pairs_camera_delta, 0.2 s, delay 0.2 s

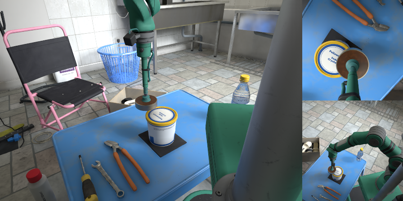R -18 0 664, 3 87 49, -98 -7 17, 0. Camera 889, -4 -87 -49

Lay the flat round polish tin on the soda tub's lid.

position x=+53 y=+20 z=-6 rotation rx=-0.2 ry=+0.3 rz=-0.6
